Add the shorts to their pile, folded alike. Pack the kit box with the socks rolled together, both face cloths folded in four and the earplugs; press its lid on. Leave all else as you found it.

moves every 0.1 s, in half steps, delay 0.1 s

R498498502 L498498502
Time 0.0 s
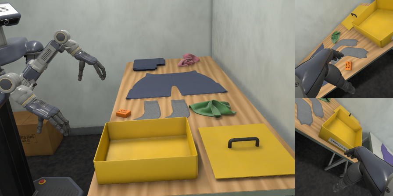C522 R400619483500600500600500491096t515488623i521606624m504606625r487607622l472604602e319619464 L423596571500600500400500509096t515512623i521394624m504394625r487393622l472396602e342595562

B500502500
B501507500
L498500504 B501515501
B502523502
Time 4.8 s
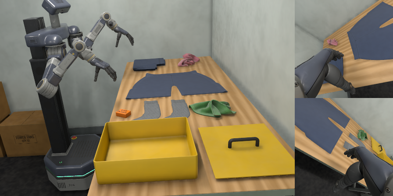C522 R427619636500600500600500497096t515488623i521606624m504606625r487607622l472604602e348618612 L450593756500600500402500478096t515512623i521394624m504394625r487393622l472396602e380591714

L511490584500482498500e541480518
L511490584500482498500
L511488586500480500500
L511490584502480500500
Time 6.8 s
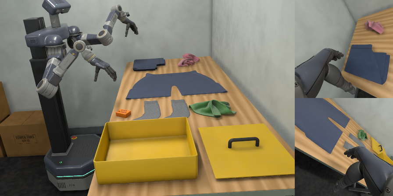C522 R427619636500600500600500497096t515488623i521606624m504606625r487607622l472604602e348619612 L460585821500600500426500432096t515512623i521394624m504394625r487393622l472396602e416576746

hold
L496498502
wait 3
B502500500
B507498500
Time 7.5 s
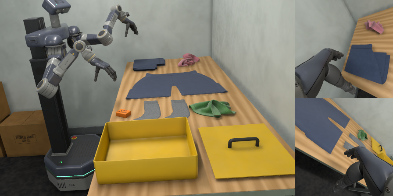C522 R427619636500600500600500497096t515488623i521606624m504606625r487607622l472604602e348619612 L460585821500600500426500432096t515512623i521394624m504394625r487393622l472396602e416576746

B516496500
L502502502 B524494501
B532493501
B539491501
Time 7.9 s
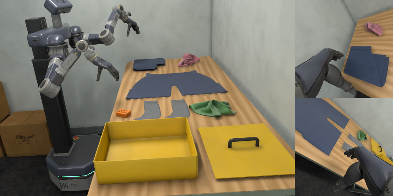C522 R433619634500600500600500497096t515488623i521606624m504606625r487607622l472604602e355619610 L465585820501600500427500432096t515512623i521394624m504394625r487393622l472396602e423576745

B544489501
B549488501
B553488501
B556487502
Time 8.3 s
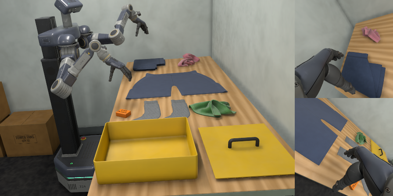C522 R453619630500600500600500497096t515488623i521606624m504606625r487607622l472604602e374619605 L484585815500600500427500432096t515512623i521394624m504394625r487393622l472396602e441576740

B558486502
B559486501
B558487501
B556487502
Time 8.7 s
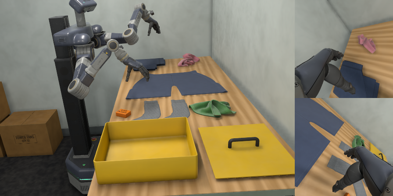C522 R479619623500600500600500498096t515488623i521606624m504606625r487607622l472604602e400619598 L510585809500600500427500432096t515512623i521394624m504394625r487393622l472396602e467576734

B553488502
B549489501
B544490501
B539490501
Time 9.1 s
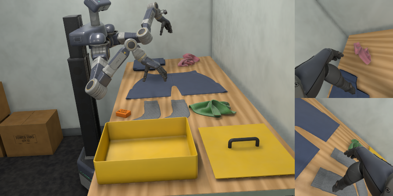C522 R503619618500600500600500498096t515488623i521606624m504606625r487607622l472604602e424619593 L533585804500600500427500431096t515512623i521394624m504394625r487393622l472396602e490575728

B532492501
B524494500
B516496500
B508498500
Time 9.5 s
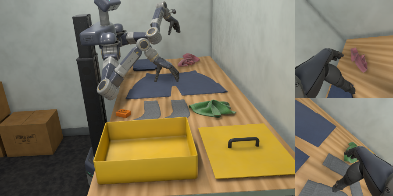C522 R518619614499600500600501498096t515488623i521606624m504606625r487607622l472604602e438619589 L547585800500600500427500431096t515512623i521394624m504394625r487393622l472396602e505575724

hold
hold
hold
hold
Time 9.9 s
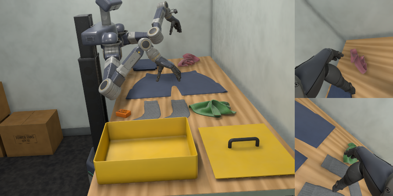C522 R519619614500600500600500498096t515488623i521606624m504606625r487607622l472604602e440619588 L548585800500600500428500431096t515512623i521394624m504394625r487393622l472396602e507575724

R504500502t500501500i500499500m500499500r500499500 L502504500t500499500i500501500m500501500r500501500
R517504509t500504501i500498501r500498500l500499501 L504512494500504500500t500496501i500502501r500502500l500501501
R533508518t500514503i500492502m500494500r500497500l500498501 L507522486500510500500t500486503i500508502m500506500r500504500l500502501
R543510522t500502501i500498501m500497500l500498501 L511528479500512500500t500498501i500502501m500503500l500502501
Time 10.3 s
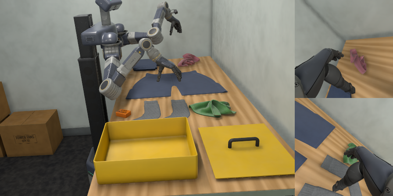C522 R521620614500600500600500498096t515490623i521604625m504606625r487605622l472604602e442619588 L549586799500600500427500432096t515510623i521396625m504394625r488394622l472396602e506576723

R547510523t499500500i500498500m500497500r500497500 L515530477500512500500t499500500i500502500m500503500r500503500
R547510523t500497499m500498500r500497500l500498501 L515532477500514500500t500503499m500502500r500502500l500502501
R549510523t500502500i500497500m500496500r500497500l500499500 L513534477500514500500t500498500i500503500m500504500r500504500l500501500
R552512525t501510502i500496501m500497500r500497500l500497502e542490504 L515536475500514498500t501490502i500504501l500503502
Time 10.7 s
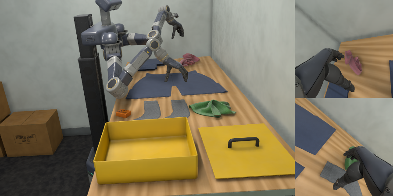C522 R531622619499600500600501498093t514493624i521600626m504601625r488602622l472602604e451618589 L553593794500600500420500439093t515507624i521400626m504399625r488398622l472398604e505581720

R554512525t500501500i500497500m500497500r500497500l500502499 L515536475500514498500t500499500i500503500m500503500r500503500l500498499
R556512525t500500499i500497499m500497500r500496500l500496502 L514538473500516500500t500500499i500503499m500503500r500503500l500504502
R558514527i500498499m500495500r500495500 L516538473498516500500i500502499m500505500r500505500e489516485
R558514529i500497500r500496500l500496502 L516538473498516500500i500503500l500504502e489512487
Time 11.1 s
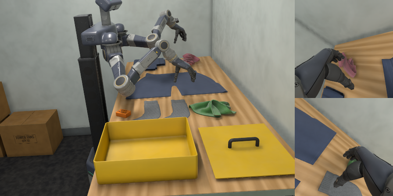C522 R544625624499600500600501498084t515497625i521595626m504597625r488598622l472599605e461616590 L556601788500600500414500449084t515503625i521404626m504403625r488403622l472401605e502586716

R558514529t500502499i500495500m500495500r500495500l500497501 L516538471500516500500t500496499i500505500m500505500r500505500l500503501e487518485
R558514529t500505500i500496500 L516540471500516500500t500497500i500504500
R560514529t500506500i500495500m500495500r500495500l500497501 L516542471500516500500t500495500i500505500m500505500r500505500l500503501
R562514528t500506500i500497500 L518540471500516500500t500494500
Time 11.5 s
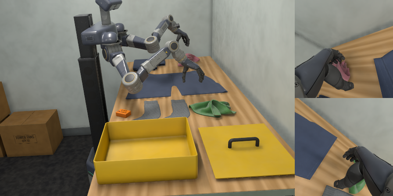C522 R557629630499600500600501498076t515499624i521591625m504591625r488592622l473592608e472614594 L560610781500600500408500460076t515500624i521409625m504409625r488408622l473408608e500589713

R560514529t500509501i500495500r500495500l500496501 L518538471500516500500t500489501i500505501r500505500l500504501
R560512527t501523499i500488500m500494500 L516540471500516500500t500497500i500503500m500503500
R560512527t500505500i500496500m500495500r500495500l500496500e546486525 L516540471500516498500t500496500i500503500m500502500r500504500l500505500
R558512527t500501500i500497500m500498500l500497500e544484528 L516538471500516498500t501483498i500509499m500506499r500503500l500503500e494514492
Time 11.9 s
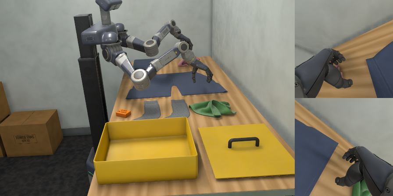C522 R571632636499600500600501498058t515512625i521583625m504587625r488586622l473588609e482612600 L565619774499600500404499471063t515492625i521414626m504413625r488414621l473412609e498595711

R556512527m500497500r500496500l500496500e542488532 L516538473498516500500t500497500i500504500m500505500r500504500l500504500
R556512527t500503500i500498500m500499500e542488536 L516536473498514500500t499500500i500501500m500501500
R556512527t501512499i500494500m500498500r500496500l500496500e540488538 L515536475500514500500t500495500i500504500m500503500r500504500l500504500
R552512525t500501500i500499500e538488538 L515534475500514500500t500499500i500502500m500503500
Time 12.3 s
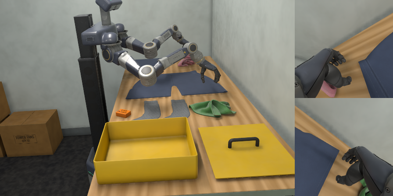C522 R584636642499600500600501499052t515514625i521580625m504582625r488582622l473583609e492609607 L569628767500600500401500483052t515486624i521420625m504418625r488418622l473417609e496598710

R549512523t501512498i500492499m500494499r500496500l500496500 L515532475500514500500t501494499i500504500r500504500l500503500
R547510523t499497500i500499500m500497500 L513532475500514498500t501482496i500511498m500506499l500502500
R545508521t499499500i500498500m500495500r500496500l500497500 L513532477500512498500t500499500i500503500m500504500r500504500l500503500
R543510520t499499500m500500501 L511530479500512500500t499502501m500500501
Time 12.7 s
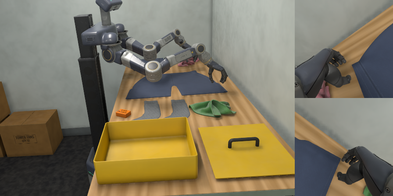C522 R596639647499600500600501499037t516524624i521574625m504578625r488578622l473579609e500606616 L573635762500600500400500494038t516477623i521426625m504422625r488422622l473421609e495602710

R539508520t500507499i500496500m500499500 L509526481500510500500t499509502m500502501l500502500
R523504513t500499500i500499500m500497500 L505514490500506500500
Ri500501500 Lt500502500
L498498500
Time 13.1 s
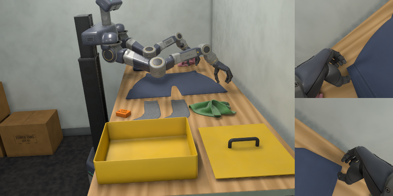C522 R604641650499600500600501499035t515524624i521572625m504577625r488575622l473577609e505603624 L575641758500600500400500501040t515480624i521426625m504425625r488425622l473423609e494604710

hold
hold
hold
R496498504
hold
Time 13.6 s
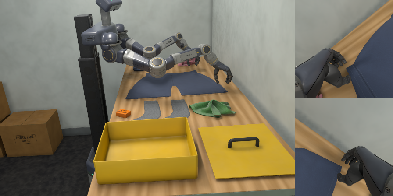C522 R604641650500600500600500498040t515520624i521575625m504574625r488575622l473577609e505603623 L575641758500600500400500501040t515481624i521426625m504426625r488425622l473423609e494604710

hold
hold
R496508500 L498510500
R496518500 L496520500
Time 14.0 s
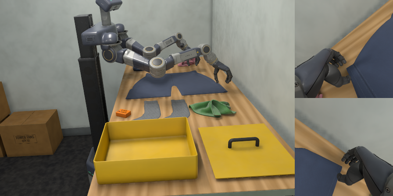C522 R604641650500600500600500498040t515520624i521575625m504574625r488575622l473577609e505603623 L575641758500600500400500501040t515481624i521426625m504426625r488425622l473423609e494604710

R496526500 L496526500
R496528500 L498528500e496510500
R496528500 L498530498
R496528500 L496528498
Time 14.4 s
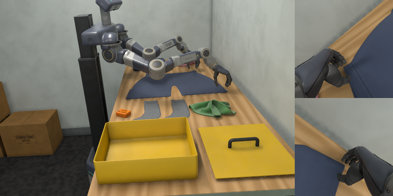C522 R604647650500600500600500498040t515520624i521575625m504574625r488575622l473577609e504606623 L575647757500600500400500501040t515481624i521426625m504426625r488425622l473423609e493607710

R496524500 L496526500
R496520500 L496522500
R496512500 L496514500
hold
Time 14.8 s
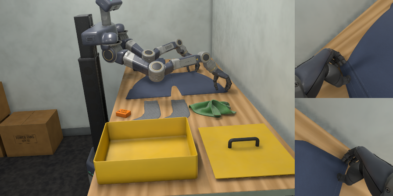C522 R603652650500600500600500498040t515520624i521575625m504574625r488575622l473577609e503609624 L575653757499600500400499501040t515481624i521426625m504426625r488425622l473423609e491610710

L498498502
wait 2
R498498502
R498500502e502494502 L498502502
R498506502e500494500 L498506502
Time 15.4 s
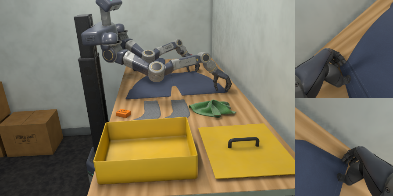C522 R603653650500600500600500498040t515520624i521575625m504574625r488575622l473577609e503610624 L575653757500600500400500501040t515481624i521426625m504426625r488425622l473423609e491611710

R498506500e500498502 L498508500
Re500502504 L498504500
hold
hold
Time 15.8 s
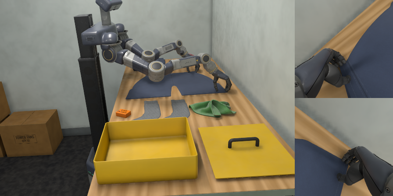C522 R603654650500600500600500498040t515520624i521575625m504574625r488575622l473577609e503609623 L575654757500600500400500501040t515481624i521426625m504426625r488425622l473423609e491611710

Lm499499500
R498500502 L498502502
R498504502 L498504502
L498506502
Lm500499500
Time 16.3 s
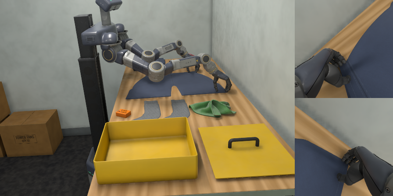C522 R603654650500600500600500498040t515520624i521574625m504574625r488575622l473577609e503610623 L575654757500600500400500501040t515481624i521426625m504426625r488425622l473423609e491611710

R498502500
Rm500501500
Lt501500500i501499500
R496502502t501504500i500498500m500499500r500494500l500494500 Lt501495500i500502500m500501500r500506500l500506500
R494502502t501515497i500492499m500496499 L496506500t501484497i500508499m500504500
R494502500t503528492i500485497m500492498 L494506500t503470492i499515497m500507499
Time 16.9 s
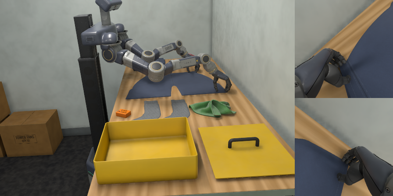C522 R603654650500600500600500498037t515521624i521573625m504574625r488572622l472574609e503610623 L575654757500600500400500501038t515480624i521427625m504426625r488428622l472427609e491611711

R494502500t504539484i499479494m500488497r500497500l500497500 L492504502t504460484i499522494m501512497r500503500l500503500
R494500500i499482494m500489497r500496500l500496500 L492504502i500519494m501511497r500504500l500504500
R492498500t501513495i500489497m500492499r500494500l500494500 L492502502t501488495i500512497m500508499r500507500l500506500
R492498500t501507498i500490498m500496500r500494500l500494500 L492502502t500495499i500509498m500504500l500506500
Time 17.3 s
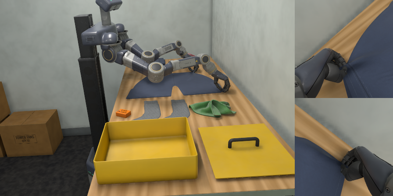C522 R602655650500600500600500498000t517547617i520562623m504562622r488566622l472569609e502610623 L574655757500600500400500501000t517452617i521438623m505436623r488433622l472432609e490612710

R492498500t500502501i500492499m500498501r500495500l500495500 L492502500t499500501i500507498m500503500r500505500l500505500
Rt499500502i500493499m500498501r500496500l500495500 L492504500t499502502i500506499m500503500r500504500l500504500
R494500502t499496502i500495499r500496500l500496500 L492504502t499506503i500504499m500502500l500503500
R492500502t499497502r500496500l500496500 L492504502t499500501i500507499m500503500r500502500
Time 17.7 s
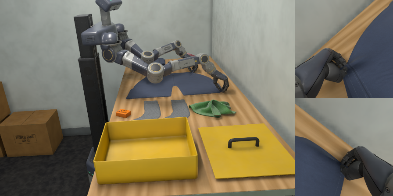C522 R601654650500600500600500498000t517546620i521561625m504561624r488560622l472562609e502611622 L573654757500600500400500501001t517454619i521439624m504438624r488440622l472438609e490612710

Rt499495502i500497499m500499500 L492504502r500502500l500502500
R494500502t500503500i500495499m500498500 L492504502t501488496i499510497m500505499
R494500502t501510496i499493498m500496499 L492506502t501484493i499513496m500507498r500502500l500502500
R492500500t502520491i499487496m500493498r500499500l500499500 L492506502t503477488i499518493m500509497
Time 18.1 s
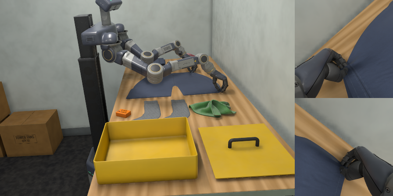C522 R600654650500600500600500498001t516542622i521558624m504559624r488557622l472559609e501611621 L572654757500600500400500501000t517455620i521441624m504440624r488442622l472440609e489612709

R492500500t502523488i499485494m500493497 L492506502r500502500l500502500
R494500500t504529483i499481492m500491496r500498500l500498500 L492506502t503473484i499521491m500510496r500502500l500502500
R494500502t504530482i499480491m501491496 L492506502m501511496r500502500l500502500
R494500502t505531481i500479491m501491496r500498500 L490506503t503471482i497522490m501511495r500502500
